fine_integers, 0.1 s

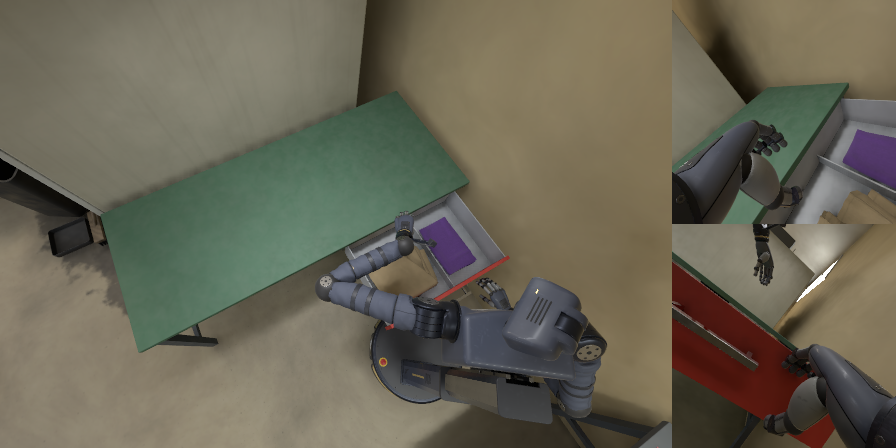R 297 -166 735, 57 42 -71, 57 42 71, 73, tips 15 3 124, 21 91 125, 4 91 125, -12 92 122, -27 92 108. L 466 236 967, 21 -20 -96, -98 -5 -21, 61, tips 15 -9 124, 21 -85 125, 4 -85 125, -13 -85 121, -27 -88 109. Base. Camera -61 495 2183, 38 4 -92, 13 -99 1
29704,-16622,73452,11780,23455,9677,7348,1472,273,12419,2118,9113,12528,360,9129,12519,-1249,9178,12182,-2716,9181,10826,46571,23625,96698,-22276,21582,-4636,6128,1450,-869,12435,2119,-8475,12505,398,-8520,12479,-1274,-8541,12137,-2744,-8759,10925,0,0,0

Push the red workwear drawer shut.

30240,-16164,73445,11782,23457,9679,7521,1550,189,12418,2118,9213,12528,361,9207,12519,-1248,9255,12181,-2733,9327,10811,46555,23603,96701,-22277,21581,-4637,6169,1452,-840,12434,2113,-8416,12506,401,-8459,12485,-1269,-8481,12139,-2733,-8757,10926,22,-2,-1
